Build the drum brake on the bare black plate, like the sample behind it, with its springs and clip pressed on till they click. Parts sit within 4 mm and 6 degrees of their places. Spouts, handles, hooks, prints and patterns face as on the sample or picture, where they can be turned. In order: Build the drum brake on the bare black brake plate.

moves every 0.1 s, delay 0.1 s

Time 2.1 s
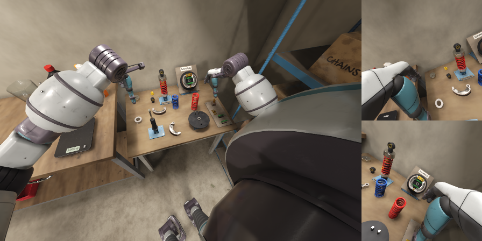C555 R551635407500600500472500596119t521486652i530630654m506630655e619626297 L433609369498600502549502413119t521514652i530370654m506370654e377589260

L520489458498515499500e471466479
L516493463497512498500e478472482
L510497475497508498500e486482488
L505500488498504499500
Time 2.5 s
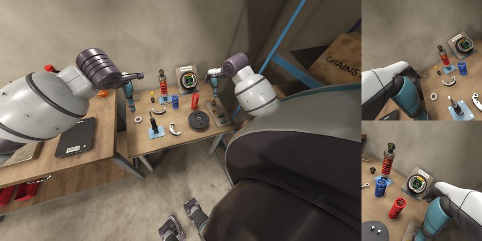C555 R551635407500600500472500596119t521486652i530630654m506630655e619626298 L440604353499600501531501405119t521514652i530370654m506370654e365575252

hold
hold
hold
R499500500
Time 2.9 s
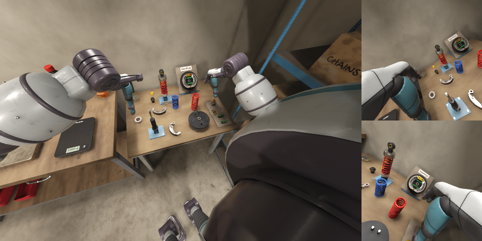C555 R551635407501600500472500596119t521486652i530630654m506630655e619626297 L441604351499600500529500404119t521514652i530370654m506370654e364573251

R498500500 L498500499
R497500501 L497500499 B500500498
R494500501 L495500499500499500500 B500499496
R492500502500499500500 L494500498 B499499494
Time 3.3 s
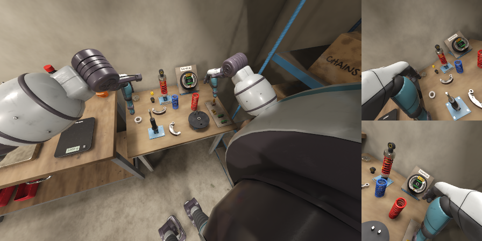C555 R550635407501600500472500596119t521486652i530630654m506630655e619626298 L440604351499600500529500404119t521514652i530370654m506370654e364573250

R490500502500498500500 L493501497500498500500 B499499493
R488500502500498500500 L492500496 B499499492
R485500502500498500500 L489500495500498500500 B499499490
R482500503500498500500 L487500494500498500500 B498499489
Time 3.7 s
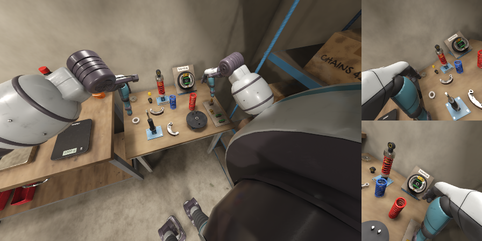C555 R545635408501600500469501595119t521486652i530630654m506630655e617626302 L436604349499600500531500405119t521514652i530370654m506370654e362573247

R480500503500498500500 L486501493500497500500 B498498487
R479499503500497501500 L485500493500497500500 B498498486
R478500503500497501500 L483500492500497500500e492496486 B498498485
R475501503500496500500 L482500491500497500500e491495484 B498498484
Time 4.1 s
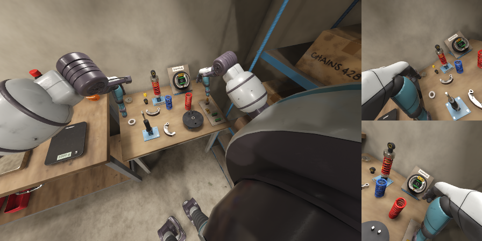C555 R537635409500600500466501594119t521486652i530630654m506630655e614626306 L431604347499600500535500406119t521514652i530370654m506370654e359574242

R472500503500496500500 L480499490500496500500 B498498482
R471499503501496500500 L479500490500496500500 B498498481
R469500503500496500500 L479500489500496500500 B498497480
R468500502500496500500 L479500487500496500500 B497497479
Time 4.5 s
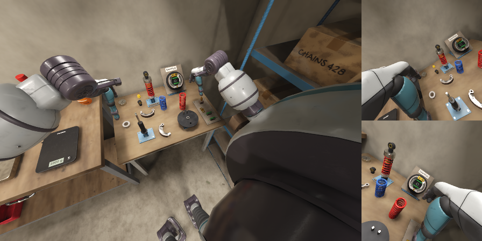C555 R524635411501600500460501592119t521486652i530630654m506630655e607626313 L421604342500600500541500409119t521514652i530370654m506370654e355573234

R467500502500496501500 L478500487499496500500 B497497478
R466501501500496501500 L477501485499496500500e491496478 B497497477
R464499501500495500500 L476500484500495500500e491494476 B497497477
R463500500500495500500 L476500484500495500500 B497497476
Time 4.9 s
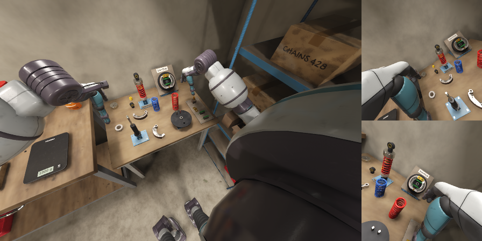C555 R511635412500600500455501590119t521486652i530630654m506630655e599627318 L413604337500600500545500411119t521514652i530370654m506370654e352572226

R462500499501495500500 L476500484500495500500 B497497475
R462501498500495500500 L476501483500495500500 B497497475
R462499498500495501500 L476500482500495500500 B497497475
R462499498500495501500 L475499481500495500500 B497497475
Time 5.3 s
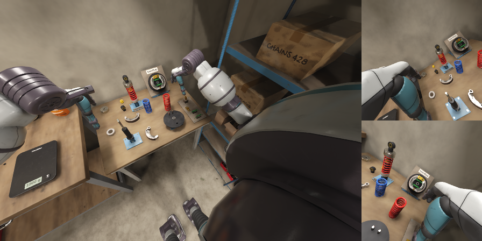C555 R495635411501600500449501586119t521486652i530630654m506630655e589628324 L403604330500600500552500415119t521514652i530370654m506370654e349571215

R461501497500495500500 L476500481499495500500e494493473 B497497474
R461500495500495500500 L476500480499495500500e495492473 B497497474
R462499495500495500500 L477500480500495500500e495493473 B497496474
R462501494500495500500 L478501480500495500500e496496472 B497496475
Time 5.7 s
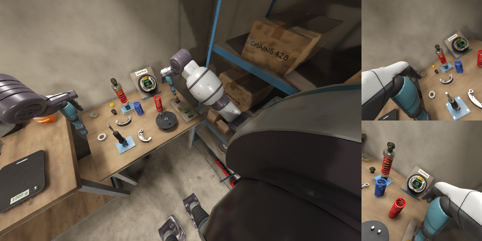C555 R479635410501600500443501582119t521486652i530630654m506630655e577629329 L392604322500600499558500419119t521514652i530370654m506370654e347568203

R462500494501495501500 L478500480500495500500e497495473 B497497475
R463498494501495501500 L479498480500495500500 B497497476
R464501492500495500500 L479501479500495500500 B497497476
R465500492500495500500 L480500480500495500500 B497497477
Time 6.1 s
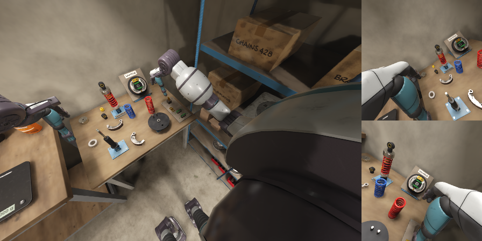C555 R461635407501600500436500577119t521486652i530630654m506630655e565629332 L383604312500600500565500424119t521514652i530370654m506370654e346566190

R467500492500496500500 L481499480500495500500 B497497477
R467500492500496500500 L483500481500496500500 B497497478
R469500492500496500500 L484501481500496500500 B497497478
R470499491500496501500 L484500481499496500500 B497498480
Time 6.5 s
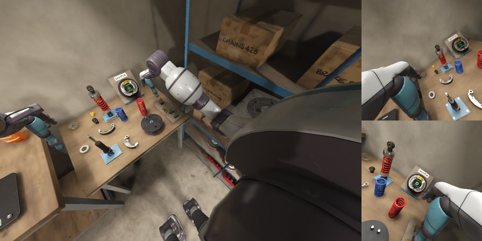C555 R447634403501600500431501573119t521486652i530630654m506630655e554629334 L375604303500600500569500428119t521514652i530370654m506370654e346563179

R472500491500496501500 L485500482499496500500 B498498481
R473500492500496500500 L486500483500496500500e502491479 B498498482
R475500492500497500500 L487500484500496500500e502490480 B498497483
R478500492500497500500 L489500486500497500500 B498498484
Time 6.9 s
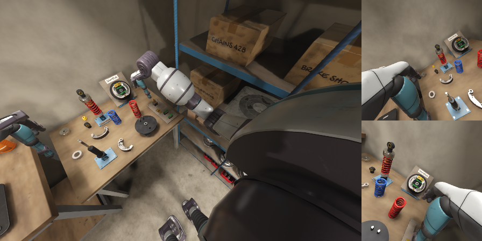C555 R436635400501600500428501569119t521486652i530630654m506630655e546628335 L369604297500600500573500432119t521514652i530370654m506370654e346560171

R481501493500497500500 L491501486500498500500 B498498485
R481500493501497500500 L491500487500498500500 B498498487
R483500493500498500500 L491500488500497500500 B499498489
R486500495500498500500 L493500490 B499499490
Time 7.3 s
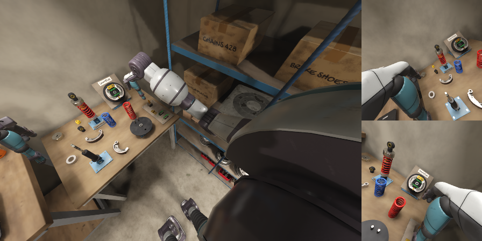C555 R429635398501600500425500566119t521486652i530630654m506630655e541628335 L365605292500600499575500434119t521514652i530370654m506370654e347559165

R488500496 L494500493500498500500 B499499491
R489500496500499501500 L495500494 B499499492
R492500496500499501500 L496500494 B499499494
R495500498500499500500 L497499496500499500500 B499500496
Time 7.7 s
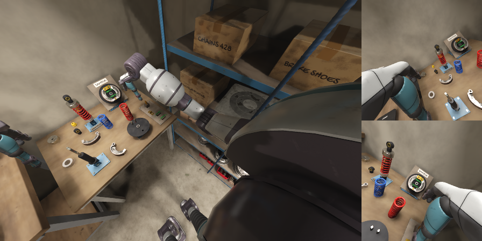C555 R423635396500600500424500565119t521486652i530630654m506630655e537628334 L363605288500600499577500436119t521514652i530370654m506370654e348557161

R497500498 L499500497
L499500499
hold
hold
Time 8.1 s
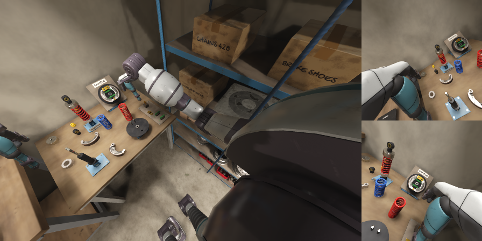C555 R423635395501600500423500564119t521486652i530630654m506630655e536628335 L362605287500600499577500437119t521514652i530370654m506370654e348557160

hold
hold
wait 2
R501500499
R506500498e508500501
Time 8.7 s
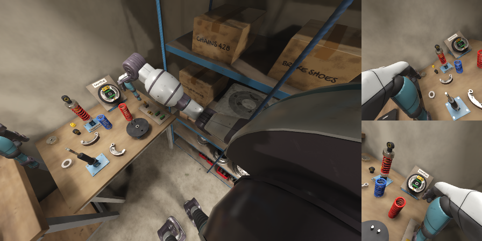C555 R423635395500600500423500564119t521486652i530630654m506630655e536628335 L362605287500600499577500437119t521514652i530370654m506370654e348557160

R513499494e519500503
R521498489501501501500e530499504
R527499484e538498504
R530499480e542496504
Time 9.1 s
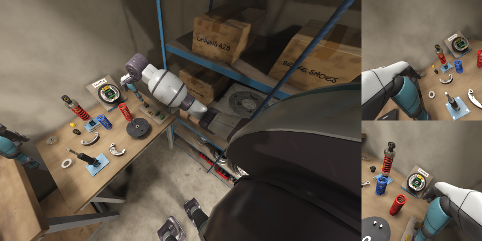C555 R429634392500600501424499565119t521486652i530630654m506630655e548627336 L362605287500600499577499437119t521514652i530370654m506370654e348557160

R529501477e541495503
R525501478e536494503
R519502481e527494502
R511501489499500499500e516496502
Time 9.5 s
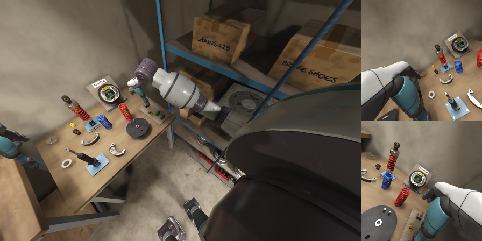C555 R440634383500600502424498565119t521486652i530630654m506630655e563625337 L362605287500600499577500437119t521514652i530370654m506370654e348557160

R504501495
R501500499
hold
hold
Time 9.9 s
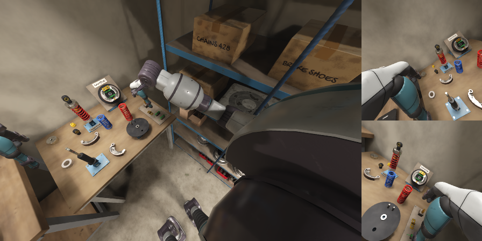C555 R442635381500600501424499565119t521486652i530630654m506630655e565625337 L362605287500600499577500437119t521514652i530370654m506370654e348557160

hold
L496499504
L487498513
L476497525501501501500e498513518
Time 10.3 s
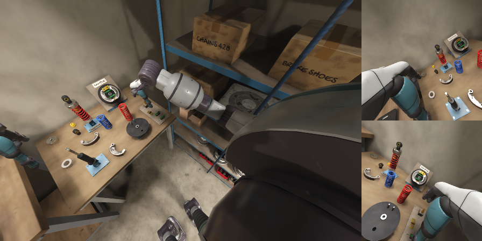C555 R442634381500600501424500565119t521486652i530630654m506630655e564625337 L362604288500600499577500437119t521514652i530370654m506370654e348557161

L467496535e497519525
L462497539502501501500e498521530
L460498538e499522530
R500500500 L464500532e500521527
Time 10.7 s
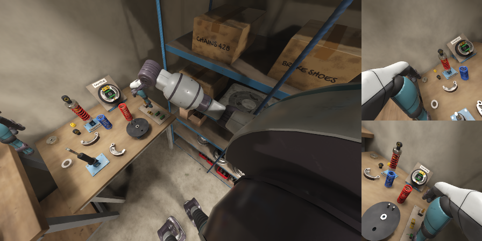C555 R442635381501600501424500565119t521486652i530630654m506630655e564625337 L347603303500600501577501436119t521514652i530370654m506370654e347566174

L473501524e501517521
L484502514501500500500e501511512
R500499500 L493500506
hold
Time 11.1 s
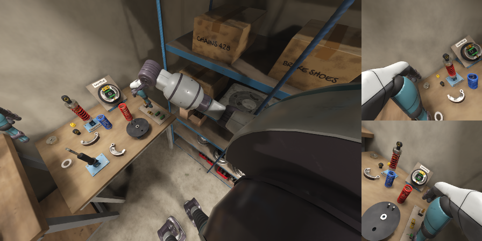C555 R442634381500600501424500565119t521486652i530630654m506630655e565625337 L338603311500600501577501436119t521514652i530370654m506370654e347571180

hold
hold
hold
Re493509491 L500500500
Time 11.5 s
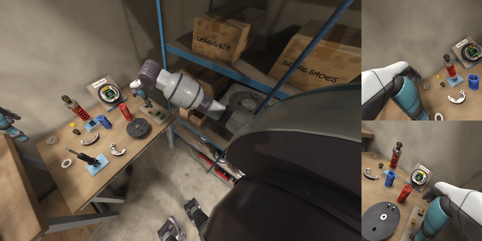C555 R442634381500600501424500565119t521486652i530630654m506630655e564625337 L337603312500600502577501436119t521514652i530370654m506370654e347571180

Re485519482
Re480523477
Re478522477
Re477520476
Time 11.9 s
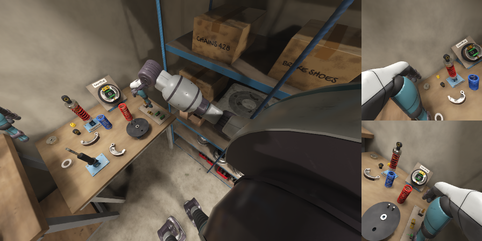C555 R442635381500600500424500565119t521486652i530630654m506630655e559631331 L337603312500600502577501436119t521514652i530370654m506370654e347571180

Re475519476
R500499501e474518476
R500500500e475516477
Re483510485
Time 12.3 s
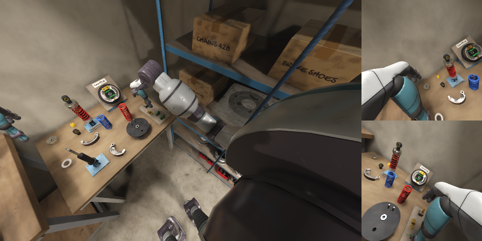C555 R442635381500600500424500565119t521486652i530630654m506630655e547641318 L337603312500600502577501436119t521514652i530370654m506370654e347571180

hold
hold
hold
hold
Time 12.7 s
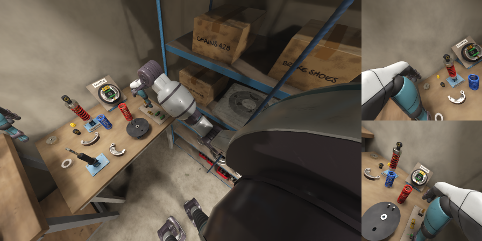C555 R442635381500600501424500565119t521486652i530630654m506630655e545642317 L337603312500600502577501436119t521514652i530370654m506370654e347571180

Ri498500500m500490500
Ri496500500m500463493
Ri493500499m501435468
Ri494500499m502438450
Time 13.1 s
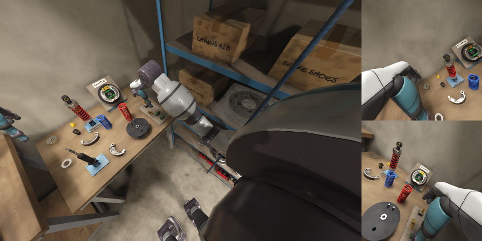C555 R442635381500600501424500565111t521486652i527629653m506605651e545642317 L337603312500600502577501436119t521514652i530370654m506370654e347571180

Rm503463448
hold
Ri499500500m501498488
Rm500500496
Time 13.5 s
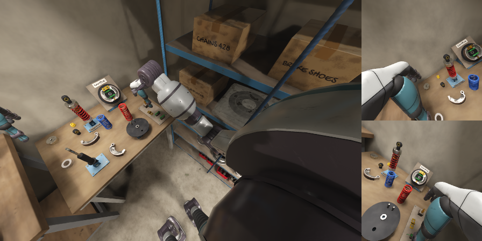C555 R442635381500600501424500565085t521486652i522629653m508555597e545642317 L337603312500600502577501436119t521514652i530370654m506370654e347571180

Rm500500498
hold
R498502503t500503501i500490502 L500502501500503500500
R493507510501500499500t500506501i500487502 L500506505500508501500
R488514519502501499500t500509501i500485501 L499516509500515501500
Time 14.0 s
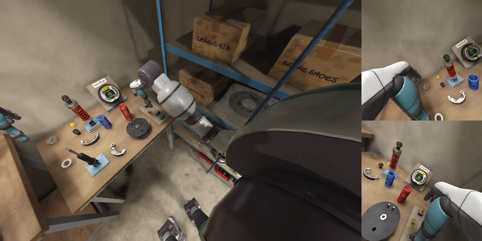C555 R442635382500600501424500565081t522487652i522624654m508555593e544641318 L337604312500600502575501433119t521514652i530370654m506370654e347571180

R484524528503501498500t500511500i500488500 L499530514500523500500
R483531535503501498500t500511500i500489500 L499542517500529500500
R484534540503501498500t500511500i500490500 L500547519500532500500
R486534542504501498500t500511500i500489500 L501549519501532500500
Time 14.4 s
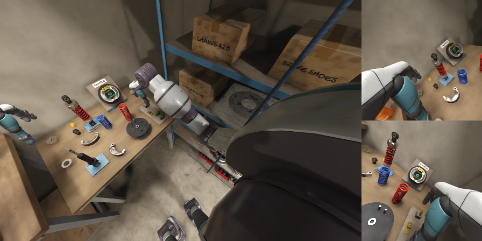C555 R436644392503600504425500566062t522499653i522609654m508555593e541640320 L337614317499600501552501415119t521514652i530370654m506370654e348574180

R488535543504501497500t500511500i500489500 L502550520501533500500
R490534541504501498500t500511500i500489500 L503551519501533500500
R492531537504501499500t500511500i501489500 L504549520501533500500
R494528529504501499500t500511500i501489500 L504549520500533500500
